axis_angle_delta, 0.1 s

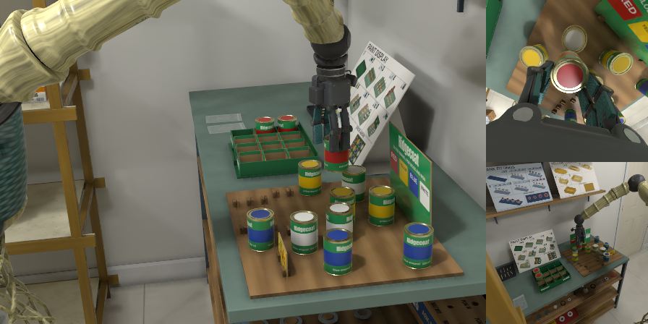R 789 -347 1026, -1 -1 -100, -20 -98 1, 56. Base. Camera -255 -1405 1574, 55 74 -37, 79 -61 -5

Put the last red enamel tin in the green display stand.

position: 1.1 5.5 0.0; rotation: 0.09 -0.17 0.98 2.8; gripper: 4.3
base: 0.0 0.0 0.0
